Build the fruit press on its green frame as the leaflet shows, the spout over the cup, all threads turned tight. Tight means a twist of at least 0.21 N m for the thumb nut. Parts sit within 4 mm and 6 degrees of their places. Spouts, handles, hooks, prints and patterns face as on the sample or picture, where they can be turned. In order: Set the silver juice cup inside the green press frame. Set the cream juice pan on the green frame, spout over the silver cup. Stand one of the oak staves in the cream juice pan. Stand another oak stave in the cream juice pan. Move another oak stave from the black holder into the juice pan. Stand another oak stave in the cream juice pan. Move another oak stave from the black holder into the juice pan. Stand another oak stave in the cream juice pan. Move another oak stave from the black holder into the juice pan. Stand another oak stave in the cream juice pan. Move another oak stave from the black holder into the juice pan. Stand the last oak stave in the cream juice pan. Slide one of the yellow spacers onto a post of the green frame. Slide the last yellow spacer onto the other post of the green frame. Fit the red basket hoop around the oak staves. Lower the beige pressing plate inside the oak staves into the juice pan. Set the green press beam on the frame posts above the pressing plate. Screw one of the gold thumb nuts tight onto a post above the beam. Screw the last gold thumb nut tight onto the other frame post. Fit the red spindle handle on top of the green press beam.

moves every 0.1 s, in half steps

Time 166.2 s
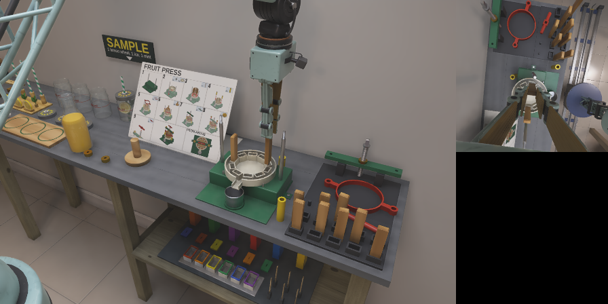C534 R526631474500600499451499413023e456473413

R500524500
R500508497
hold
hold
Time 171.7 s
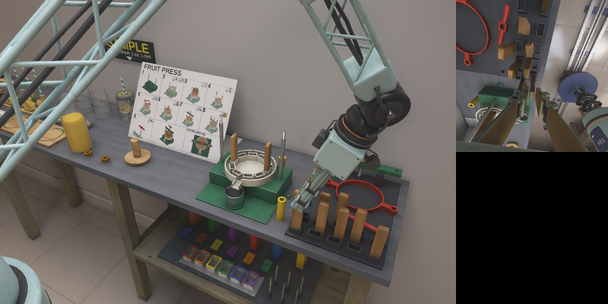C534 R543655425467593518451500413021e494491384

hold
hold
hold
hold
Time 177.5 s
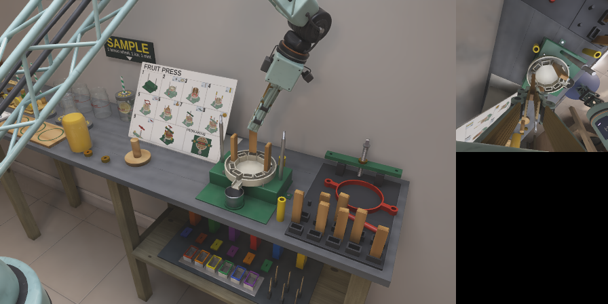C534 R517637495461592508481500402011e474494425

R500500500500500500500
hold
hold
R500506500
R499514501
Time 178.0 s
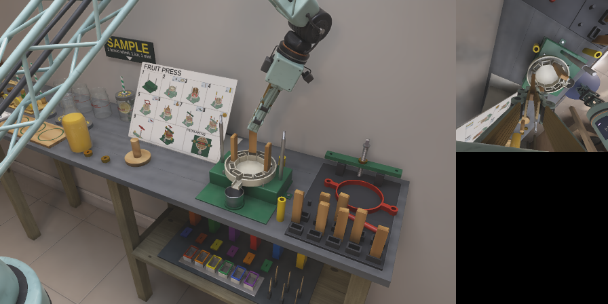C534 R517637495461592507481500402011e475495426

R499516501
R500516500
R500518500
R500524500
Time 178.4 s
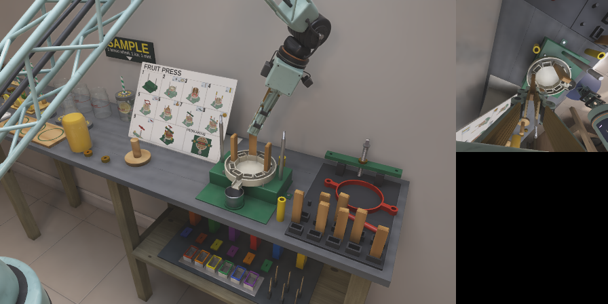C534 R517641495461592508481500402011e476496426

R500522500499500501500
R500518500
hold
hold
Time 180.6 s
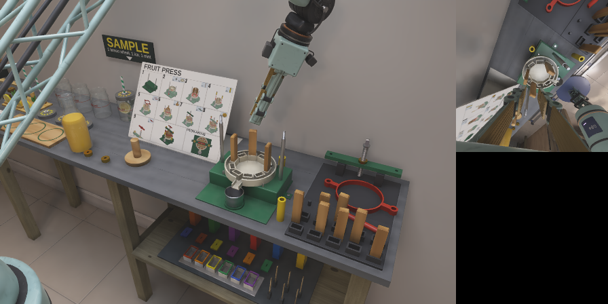C534 R519624486464593503493501400034e470486419

R518496417498466490500
R521516419498464490500
R525524421498462487500
R530526422498462487500
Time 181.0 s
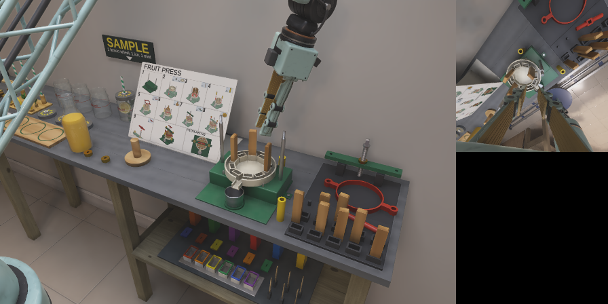C534 R523625469472596496519501402034e467480412

R533526425499464489500
R534528426502464489500
R538528427502464489500
R543526428502464489500
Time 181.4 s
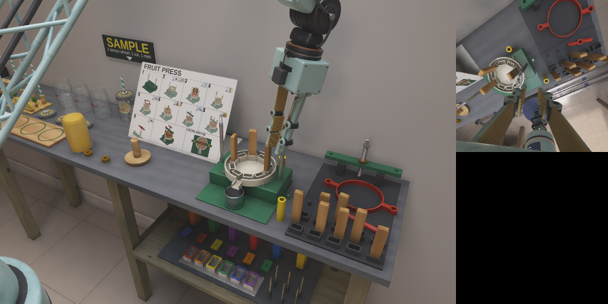C534 R530630453481598493544502410034e468477406

R544528432504464487500
R547526432504464487500
R550526435505464488500
R556528437507464490500
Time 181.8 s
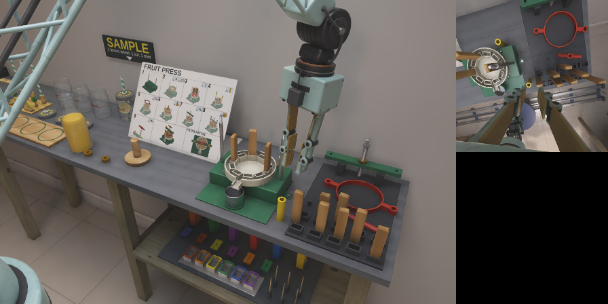C534 R540636439490599493566501425034e471476399

R559526437507464490500
R559526443507466490500
R557526449508468491500
R546518461507476493500
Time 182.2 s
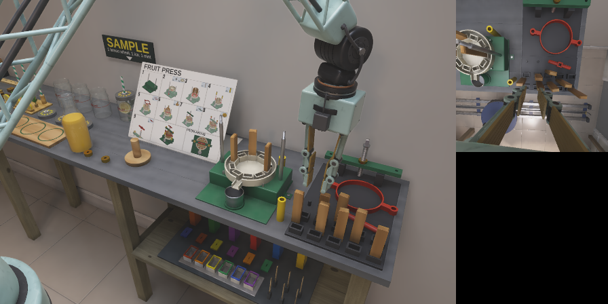C534 R553641426497600498583502445034e477477391

R532512473503484494500
R516506488501492496500
hold
hold
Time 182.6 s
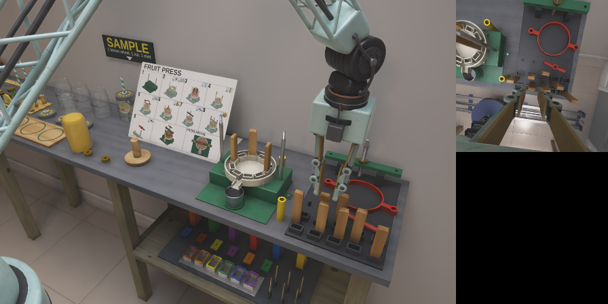C534 R557643423499600501587501452034e479478388

hold
R500516500499500499500
R499530501
R499542501
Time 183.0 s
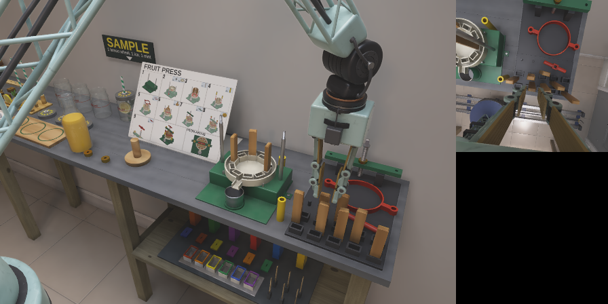C534 R557646423500600500587500451034e480479389

R499544499
R500536500
R500524500
R500510500
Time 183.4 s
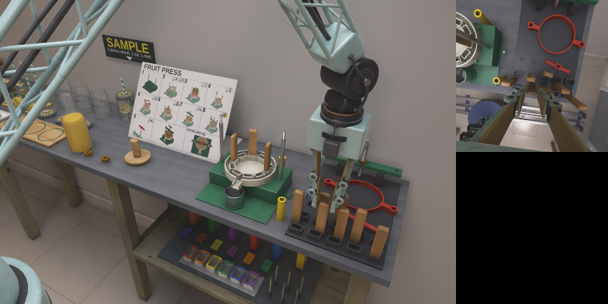C534 R557654423500600500587500451034e484483391

hold
hold
R500498500500500500486
R500500500
hold
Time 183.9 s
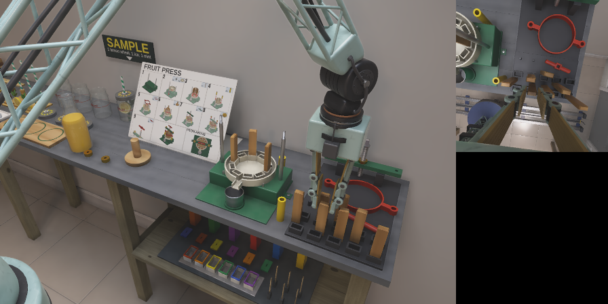C534 R557654423500600500587500451026e484483391

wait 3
R500500500500500500496
hold
hold
R500478500
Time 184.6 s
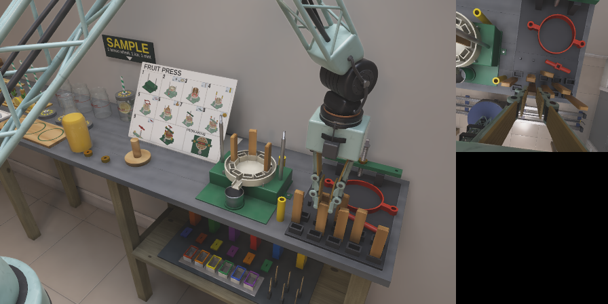C534 R557654423500600500587500451023e484483391

R500452500
R499422499
R499406501
R491396508
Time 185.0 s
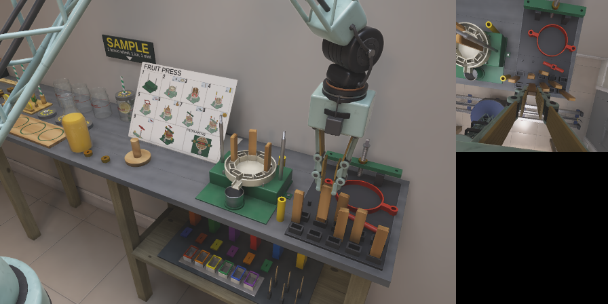C534 R557636423501600500587500451023e476475388

R481400518499504501500
R461418538499508501500
R441442554499510501500
R426474565499512501500
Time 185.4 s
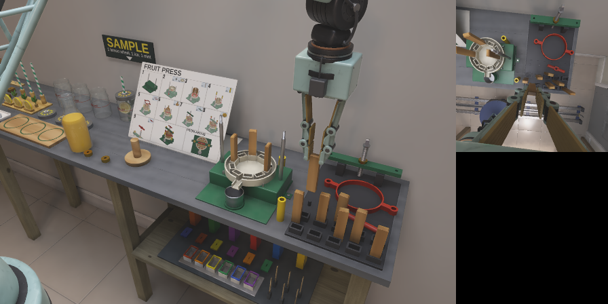C534 R547620432501600500584499446023e464466388

R420498571500512503500
R419516573502512504500
R419520573502514504500
R418520571503514503500
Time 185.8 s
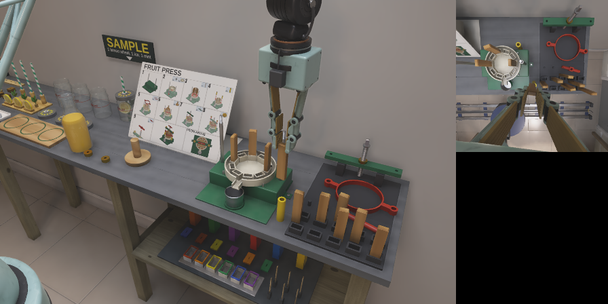C534 R529623448501600499578499438023e455464396

R419520573503514503500
R418520571503512503500
R420520571503512503500
R422520570503514503500
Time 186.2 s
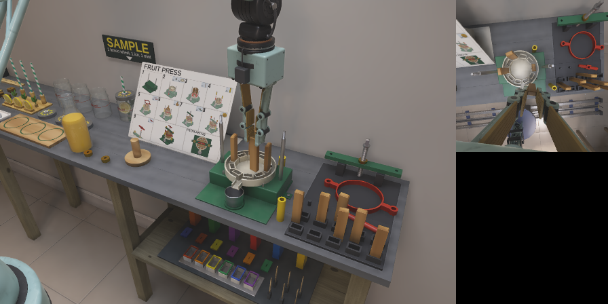C534 R512627463501600499572498430023e447463404

R429520565503512503500
R449526545502508504500
R470528524
R489520509503502503500
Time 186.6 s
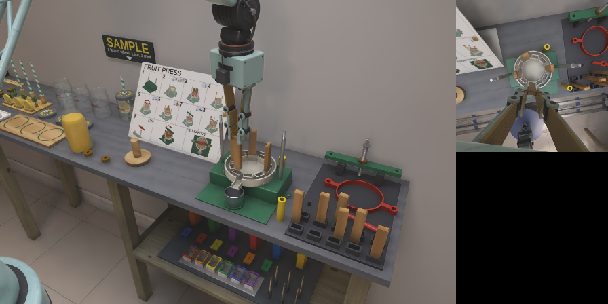C534 R502632471500600499568499427023e443465412

hold
hold
hold
R500510500
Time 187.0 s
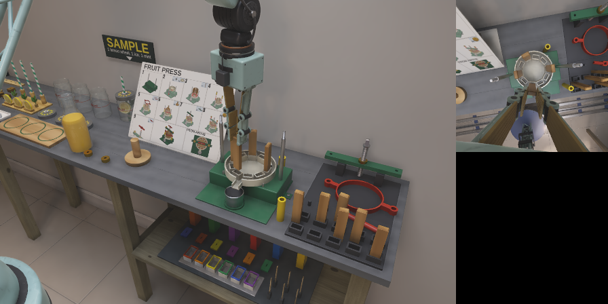C534 R502633471500600500568500426023e444465412

R500518500
R501520501
R500516500
R500520500
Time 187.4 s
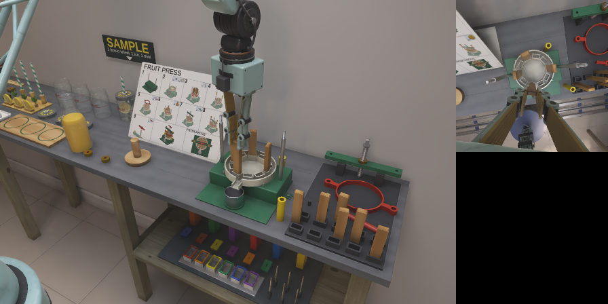C534 R502637471500600500568500426023e445467413

R500524500
R500524500
R499518499
hold
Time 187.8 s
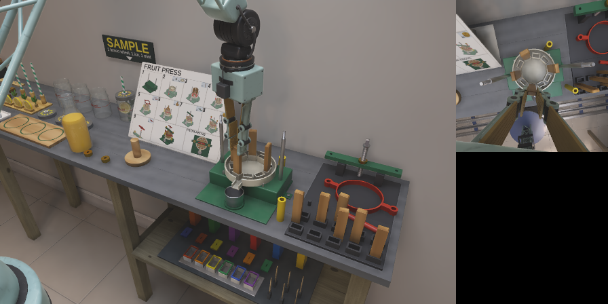C534 R502641471500600500568500426023e447469415

R500502500
hold
hold
R500502500500500500510
